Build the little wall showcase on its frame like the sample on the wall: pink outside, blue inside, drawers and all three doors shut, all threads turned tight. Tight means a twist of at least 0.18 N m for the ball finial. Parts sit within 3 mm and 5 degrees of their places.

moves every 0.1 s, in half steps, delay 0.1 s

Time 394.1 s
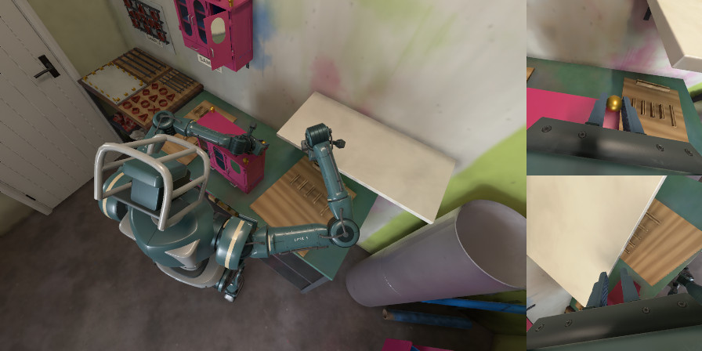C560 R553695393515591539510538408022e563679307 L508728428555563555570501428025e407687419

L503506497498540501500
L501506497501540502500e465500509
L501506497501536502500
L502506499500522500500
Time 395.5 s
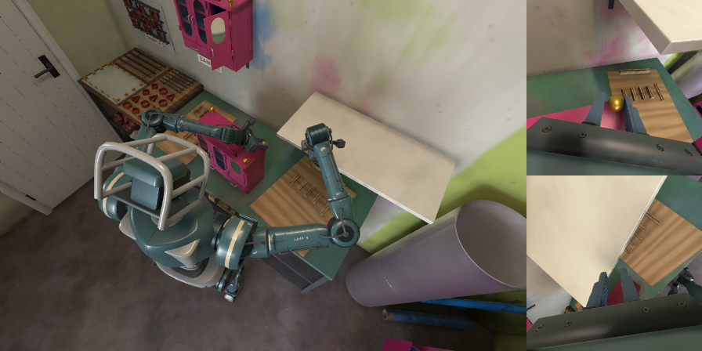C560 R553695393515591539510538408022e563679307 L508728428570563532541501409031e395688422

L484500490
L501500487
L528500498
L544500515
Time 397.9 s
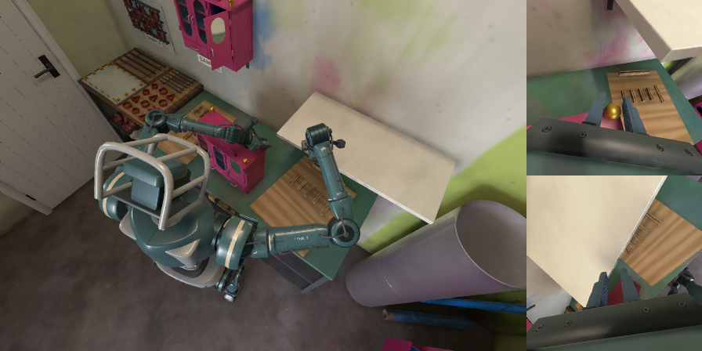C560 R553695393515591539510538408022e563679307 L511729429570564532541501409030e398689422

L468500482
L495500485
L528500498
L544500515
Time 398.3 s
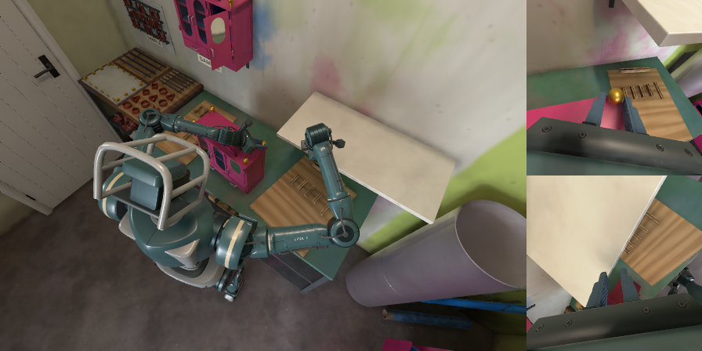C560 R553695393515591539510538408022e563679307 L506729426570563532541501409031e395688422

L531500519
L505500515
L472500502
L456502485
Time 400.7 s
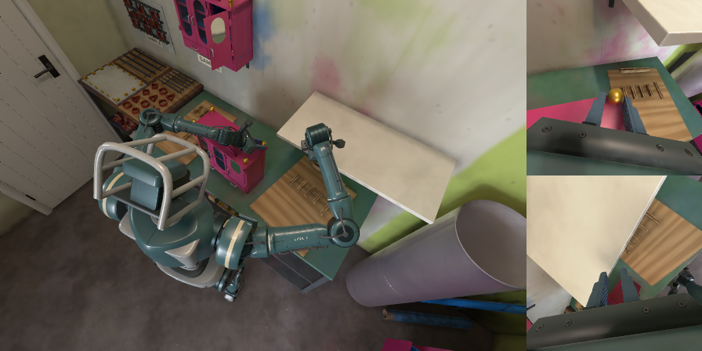C560 R553695393515591539510538408022e563679307 L506729426570563532541501409031e395688422

L531502519
L505500515
L472500502
L456500485
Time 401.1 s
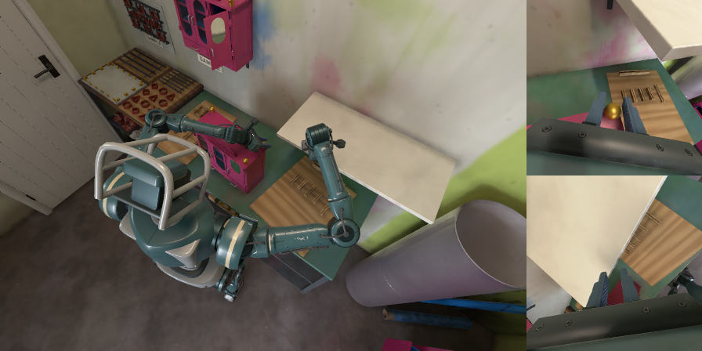C560 R553695393515591539510538408022e563679307 L511729429570564532541501409030e398688422

L468500482
L495500485
L528500498
L544500515
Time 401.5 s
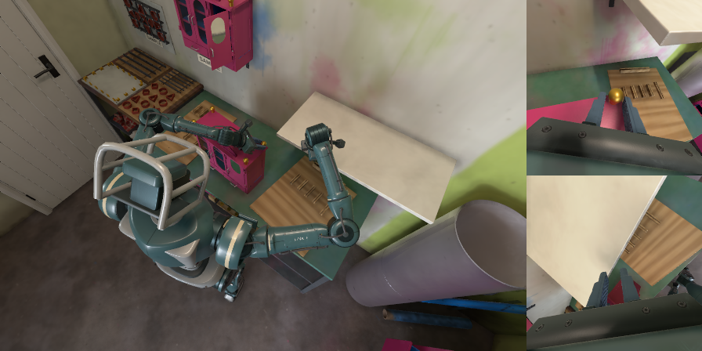C560 R553695393515591539510538408022e563679307 L506729426570563532541501409031e395688422

L531500521
L503500516
L472500502
L456500485
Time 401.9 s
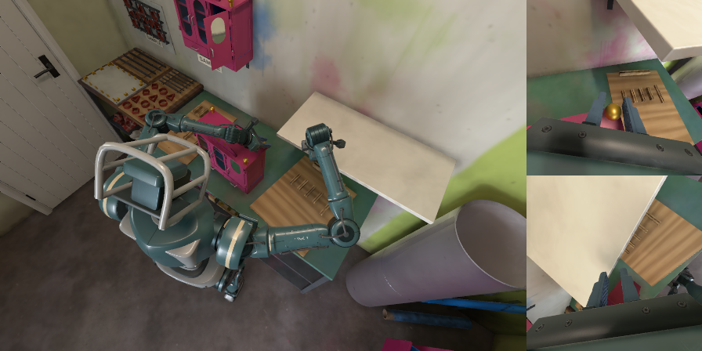C560 R553695393515591539510538408022e563679307 L511729429570564532541501409030e398688422

L465500490
L484500498
L495500502500500500500
hold
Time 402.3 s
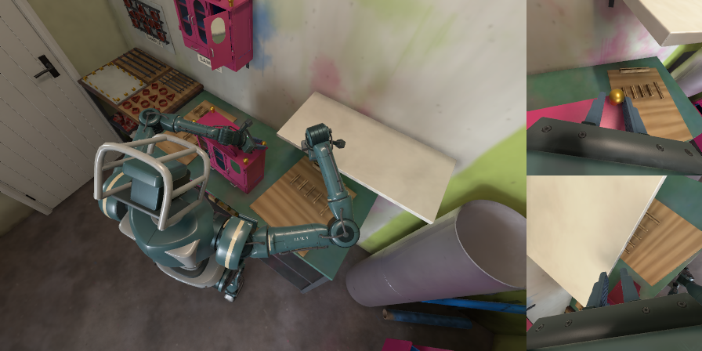C560 R553695393515591539510538408022e563679307 L505729427571563532540501409031e392688423

hold
L502500495
L509500491
L529500500
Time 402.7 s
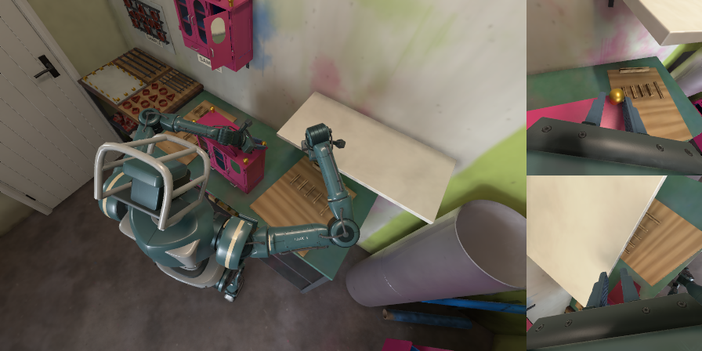C560 R553695393515591539510538408022e563679307 L505729426571563532540501409030e392688423

L542500516
L531502519
L506502517
L472500502
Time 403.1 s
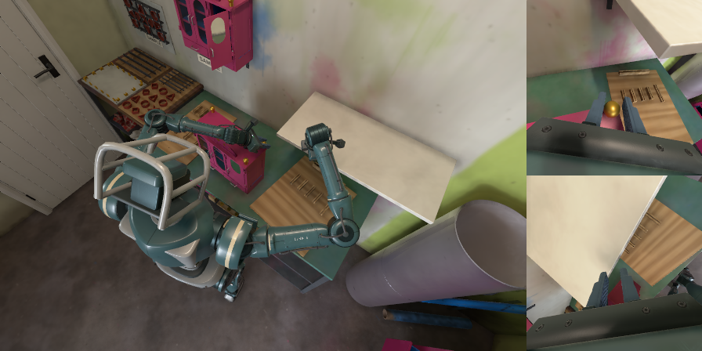C560 R553695393515591539510538408022e563679307 L512729428571563532541501409030e398689422

L456500485
L468500482
L495500485
L526500499
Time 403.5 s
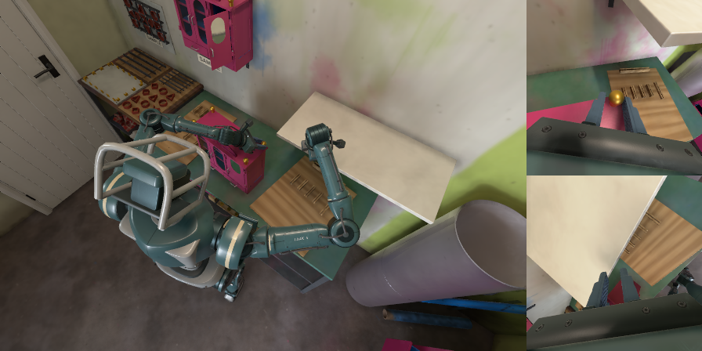C560 R553695393515591539510538408022e563679307 L506729427571563532540501409030e393689423

L544500515
L531500519
L503500516
L472500502
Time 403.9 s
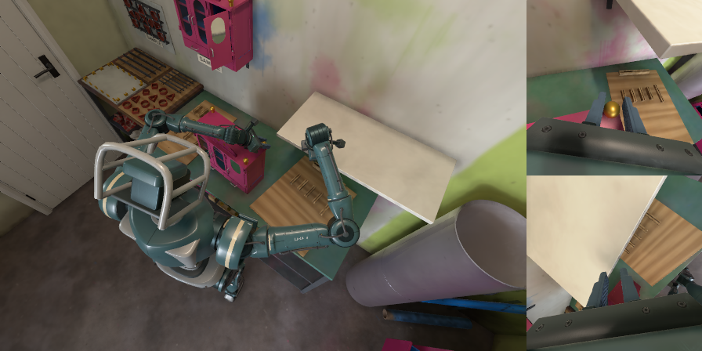C560 R553695393515591539510538408022e563679307 L512729428570563532541501409030e398689422

L456500485
L468500482
L495500485
L528500498
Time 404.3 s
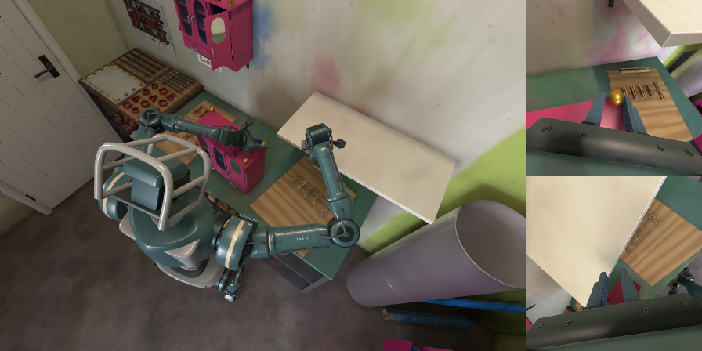C560 R553695393515591539510538408022e563679307 L506729426571563532541501409030e393689423

L543500513
L531500519
L503500516
L472500502
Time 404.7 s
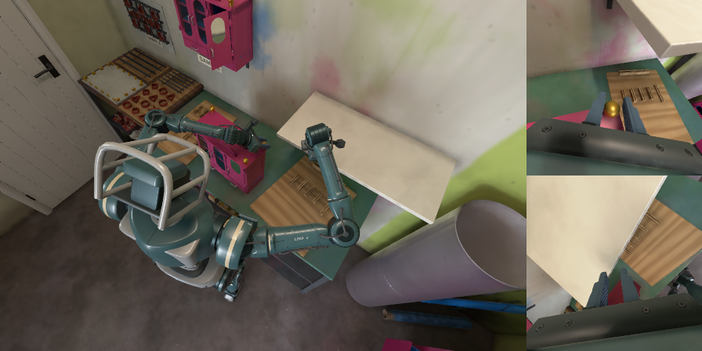C560 R553695393515591539510538408022e563679307 L512729428571563532541501409030e398689422

L456500485
L468500482
L495500485
L528500498
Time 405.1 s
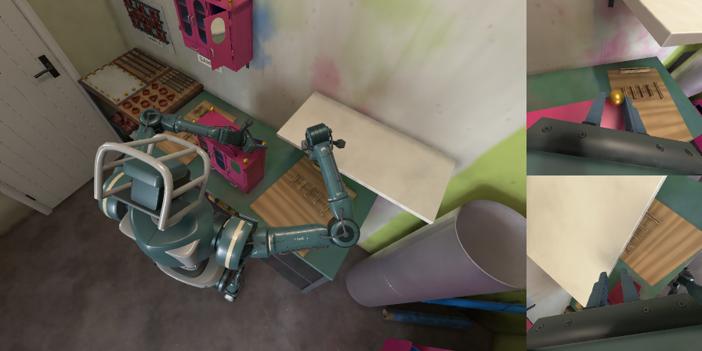C560 R553695393515591539510538408022e563679307 L506729427571563532540501409030e393689423

L544500515
L531500521
L505500515
L472500502
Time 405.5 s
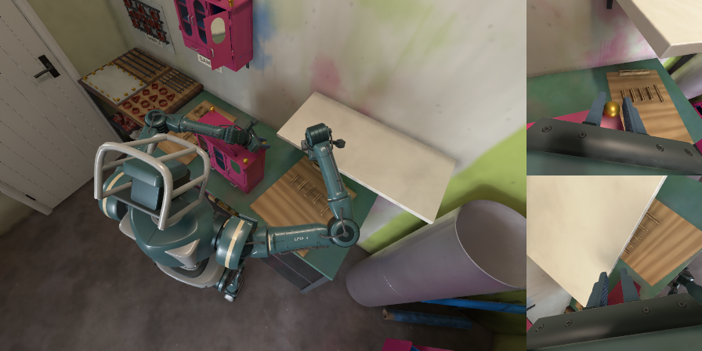C560 R553695393515591539510538408022e563679307 L512729429571563532541501409030e398689422

L456500485e461490506
L467500480
L493500485
L528500498
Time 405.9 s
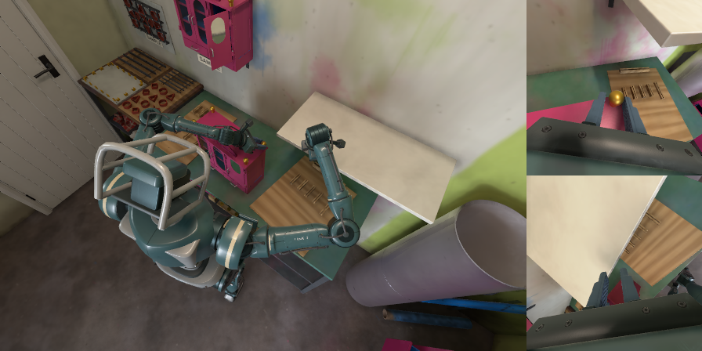C560 R553695393515591539510538408022e563678307 L505729426571563532541501409030e393688423

L546500514
L531500519
L503500516
L472500502
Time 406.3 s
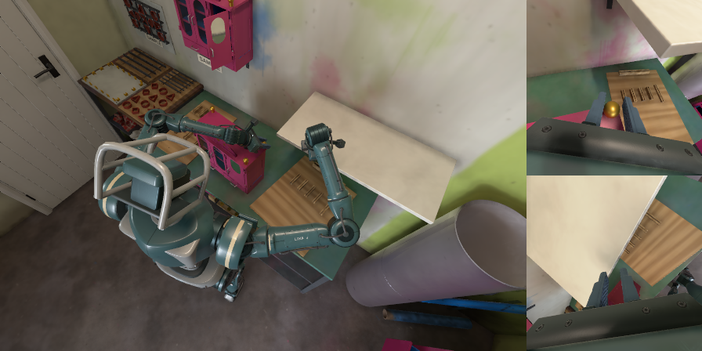C560 R553695393515591539510538408022e563678307 L512729428571563532541501409030e398688422

L456500485
L468500482
L495500485
L528500498
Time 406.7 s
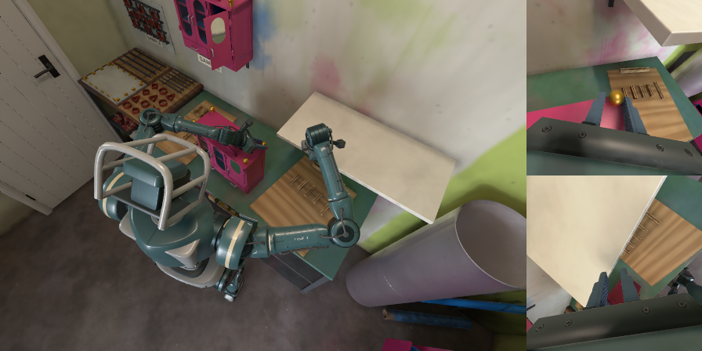C560 R553695393515591539510538408022e563678307 L505729426571563532541501409030e393688423

L544500515
L531500519
L505500515
L472500502
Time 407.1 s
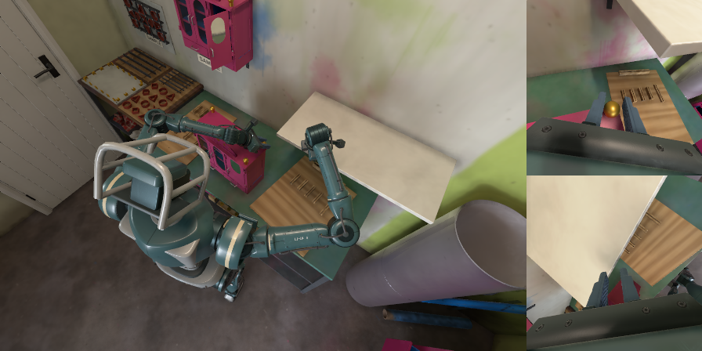C560 R553695393515591539510538408022e563678307 L512729429571563532540501409030e398688422

L456500485
L468500482
L495500485
L528500498
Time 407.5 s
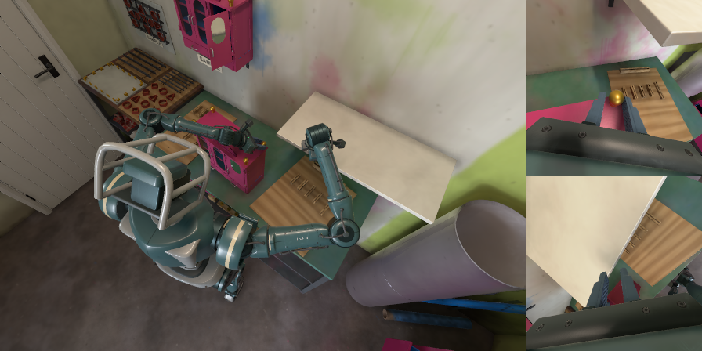C560 R553695393515591539510538408022e563678307 L506729427571563532541501409030e393688423

L544500515
L531500521
L506502517
L484502507
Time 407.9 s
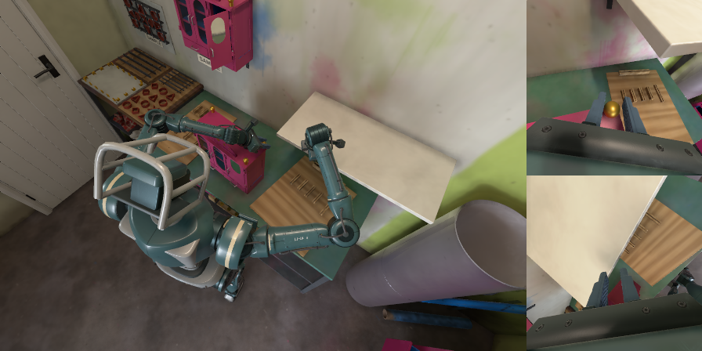C560 R553695393515591539510538408022e563678307 L512729429571563532540501409030e398688422

L476500495500498500500
L481500493500482500500
L491498495500468500500
L497500497500462500500
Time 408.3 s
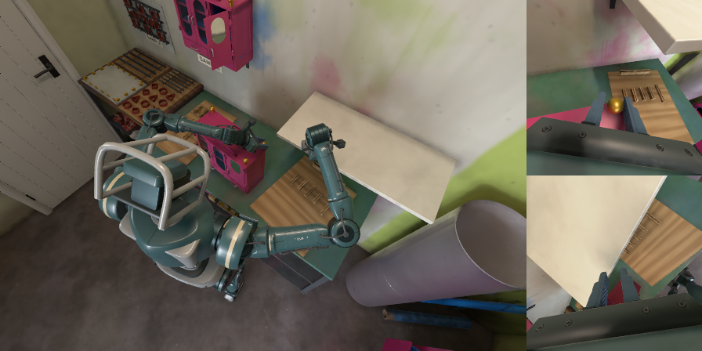C560 R553695393515591539510538408022e563678307 L509729428569563535545500411031e397688422

L500500500500462500500
L499500503501462502500
L497498503501464502500
L498500501500476500500
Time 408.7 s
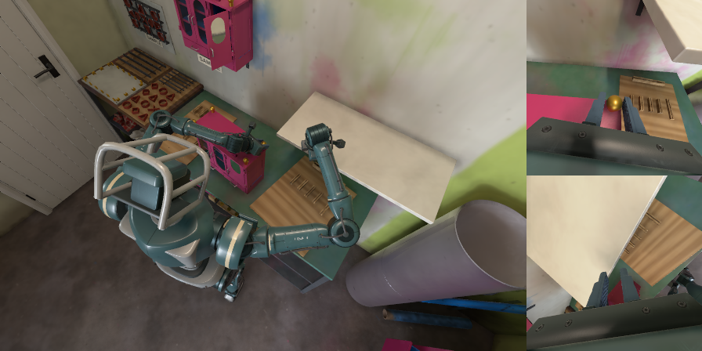C560 R553695393515591539510538408022e563678307 L508729428557563553568500427030e405688420

hold
hold
L498500501500500500470
hold
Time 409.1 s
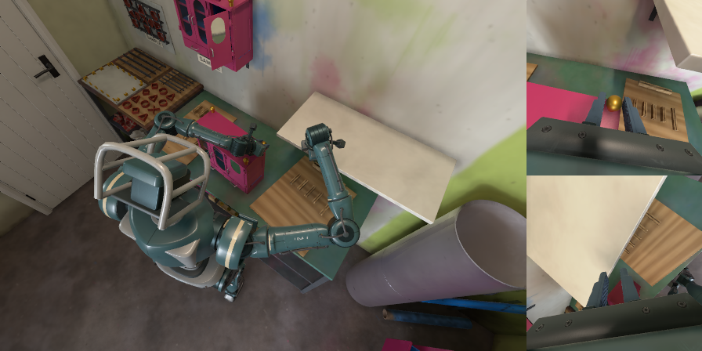C560 R553695393515591539510538408022e563678307 L508729428551563558575500434030e408687419

hold
hold
L500500500500502500500
L500500500500516500500
L502500499500532500500
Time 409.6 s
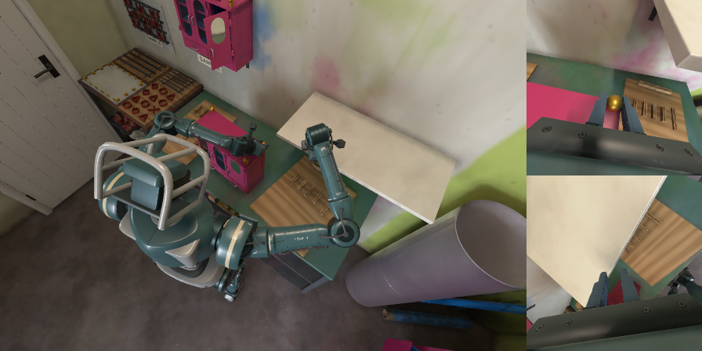C560 R553695393515591539510538408022e563678307 L508729428551563558575500434025e408687419

L501500497500540500500
L501500497500540500500
L501500497502540499500
L501500497502538499500
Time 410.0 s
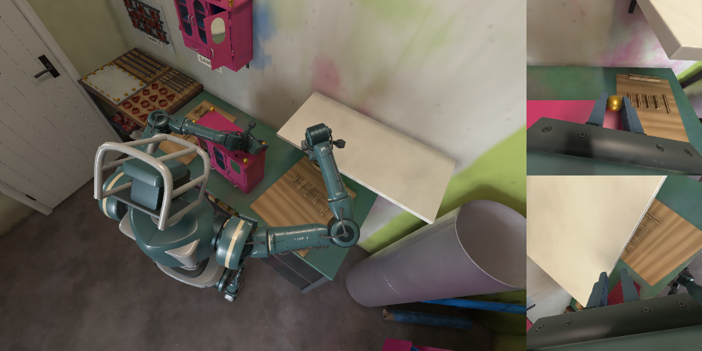C560 R553695393515591539510538408022e563678307 L509729428566563541553500415025e398689422

L499500498501524502500
hold
hold
hold
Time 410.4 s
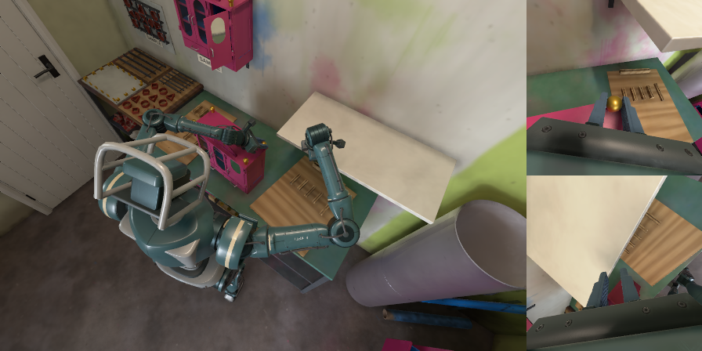C560 R553695393515591539510538408022e563679307 L509729428570564532541500409025e396689422

hold
L500500500502502499513
hold
hold
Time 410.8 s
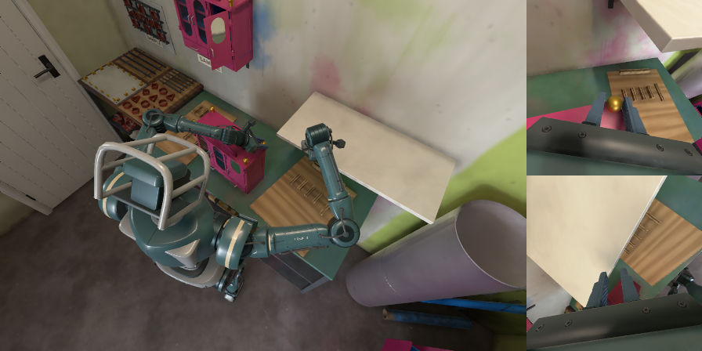C560 R553695393515591539510538408022e563678307 L509729428571563532541501409035e396689422

hold
L491494495
L478482490
L464462483
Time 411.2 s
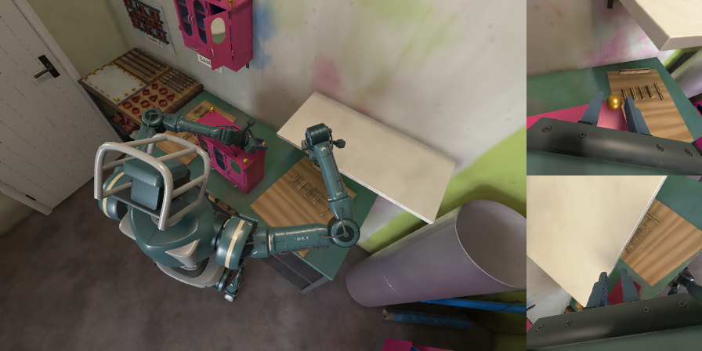C560 R553695393515591539510538408022e563678307 L507728427571563532540501408038e395688423

L451444478
L450430476
L456424480498500501500
L467432484
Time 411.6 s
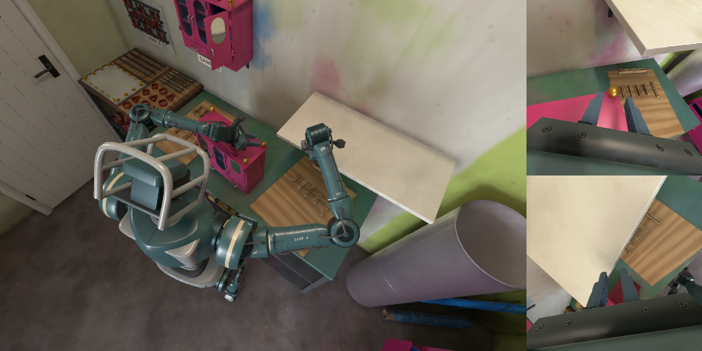C560 R553695393515591539510538408022e563678307 L496714422571563532541501409038e384680422

L475452489
L486472493
L495488498
hold
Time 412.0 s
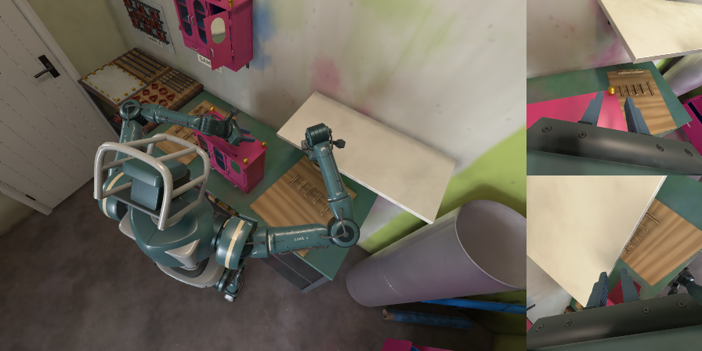C560 R553695393515591539510538408022e563679307 L493707420571563532540500409038e381676422

L500500500
hold
hold
hold
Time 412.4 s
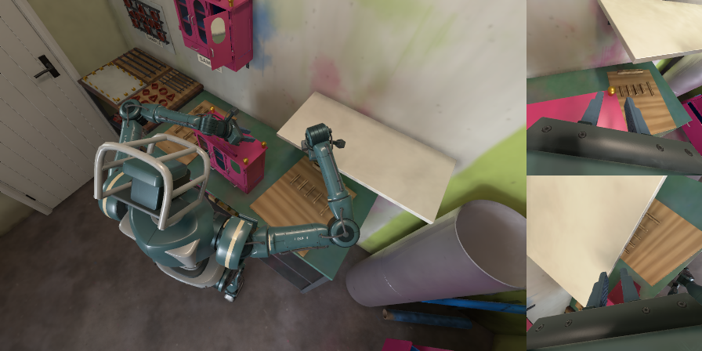C560 R553695393515591539510538408022e563678307 L493706420571563532540500409038e381676421

hold
hold
hold
hold
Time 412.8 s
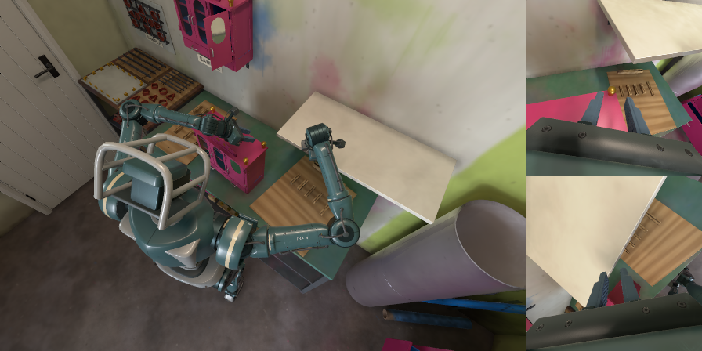C560 R553695393515591539510538408022e563678307 L493706420571563532540500409038e381676421

done
